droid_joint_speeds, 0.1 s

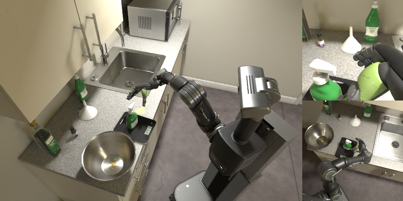R joints 153 4 -85 116 88 -71 -56, 321 -490 163, 54 38 -75, 57 -82 0, 83, tips 16 -2 113, 25 100 110, 6 102 115, -12 102 110, -29 97 91. Torso joints 736. Camera 597 220 987, -31 -60 -73, -89 46 0

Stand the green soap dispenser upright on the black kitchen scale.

[-0.09, 0.13, -0.53, -0.49, -0.18, -0.57, 0.32, 0.01, 0.000, 0.000, 0.000, 0.000, 0.000, 0.000, 0.000, 0.000, 0.000, 0.000, 0.000, 0.000, 0.000, 0.000, 0.000, -0.007]
